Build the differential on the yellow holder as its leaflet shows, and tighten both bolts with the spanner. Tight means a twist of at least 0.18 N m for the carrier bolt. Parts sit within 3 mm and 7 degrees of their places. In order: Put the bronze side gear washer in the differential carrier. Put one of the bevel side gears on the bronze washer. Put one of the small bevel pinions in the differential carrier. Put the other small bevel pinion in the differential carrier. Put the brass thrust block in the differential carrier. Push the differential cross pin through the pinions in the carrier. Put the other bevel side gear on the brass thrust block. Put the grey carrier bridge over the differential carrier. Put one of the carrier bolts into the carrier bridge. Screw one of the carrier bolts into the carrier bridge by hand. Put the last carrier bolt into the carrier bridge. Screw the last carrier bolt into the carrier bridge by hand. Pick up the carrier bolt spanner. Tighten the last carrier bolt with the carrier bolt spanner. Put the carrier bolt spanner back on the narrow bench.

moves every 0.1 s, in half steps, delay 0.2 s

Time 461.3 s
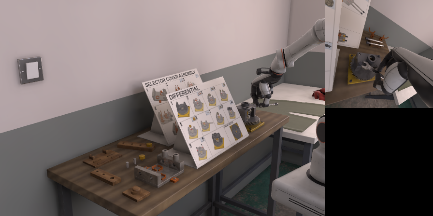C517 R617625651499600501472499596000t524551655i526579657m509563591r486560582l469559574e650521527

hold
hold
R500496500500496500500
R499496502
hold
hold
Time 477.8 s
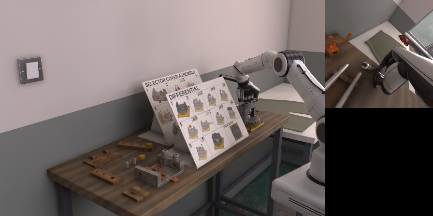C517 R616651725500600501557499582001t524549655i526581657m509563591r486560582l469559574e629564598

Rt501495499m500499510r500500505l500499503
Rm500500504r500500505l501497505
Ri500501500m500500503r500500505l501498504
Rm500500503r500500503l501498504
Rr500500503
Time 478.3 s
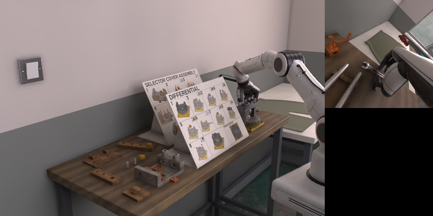C517 R616651725500600501557499582012t525543654i524591656m509562600r486559589l470555580e629564598

Rm500500503r500499502l501500502
Rm500500503r500499502
Rl500501502
Rr500499501
Rr500499501
R501494498r500499501
R501484498
R501466498t499495500i499504500
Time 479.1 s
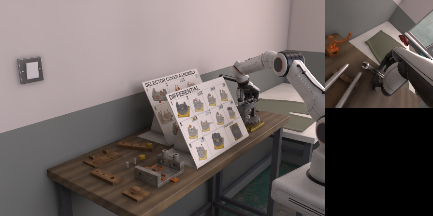C517 R616651725500600501557499582012t525543654i525591656m509562605r486558593l469555585e629564598

R501440498t499493500i499506500
R502418496504500502500t499496500i499503500
R504408489511500504500t499495500i499505500
R505408482520500504500t500496500
R504422475529500505500
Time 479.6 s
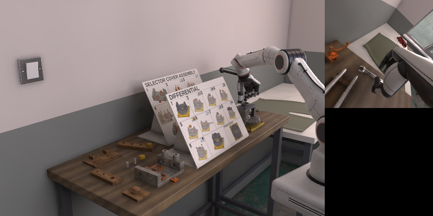C517 R616637725499600503557498582020t524537654i524596657m509562605r486557594l469555585e631557593

R504440472536500506500
R505452471536500508500
R505456471535500507500
R505458471535500507500
R505460473535500507500
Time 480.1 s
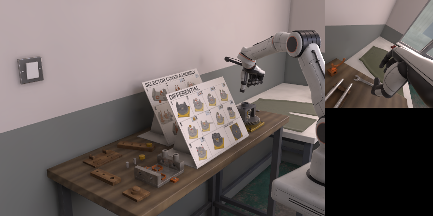C517 R617618720494594533558477578026t524533654i523600657m509562606r486557594l469555585e635537573

R506464476535502507500
R503466477532502508500
R502474483524500506500
R502484492514500503500
hold
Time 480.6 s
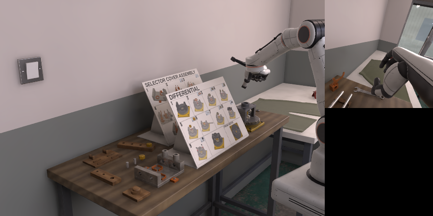C517 R618608715488579560560457568026t524533654i523600657m509562606r486557594l469555585e638530562

R503496499
hold
hold
hold
hold
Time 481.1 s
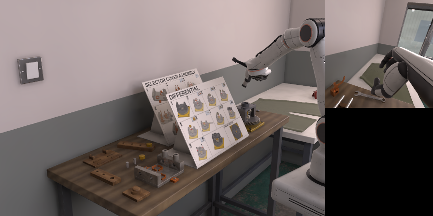C517 R618606715487576563560455566026t524533654i523600657m509562606r486557594l469555585e638530561

hold
hold
hold
hold
hold
